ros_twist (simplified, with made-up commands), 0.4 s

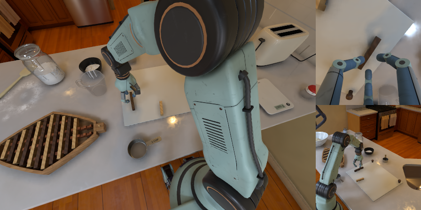R 440 217 65, 0 0 -100, 6 100 0, 35, tips 0 -18 147, 26 15 146, -24 14 146. Base. Camera 37 190 596, 49 -15 -86, -30 -96 0

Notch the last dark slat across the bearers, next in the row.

twist: {linear: {x: -0.004, y: -0.001, z: -0.022}, angular: {x: 0.00, y: 0.00, z: 0.00}}
gripper: {position: 0.037}
thumb: {thumb_x: 0.000, thumb_y: 0.000, thumb_z: 0.000}
index: {index_x: 0.000, index_y: 0.000, index_z: 0.000}
middle: {middle_x: 0.000, middle_y: 0.000, middle_z: 0.000}
cmd_vel: {linear: {x: 0.000, y: 0.000}, angular: {z: 0.000}}
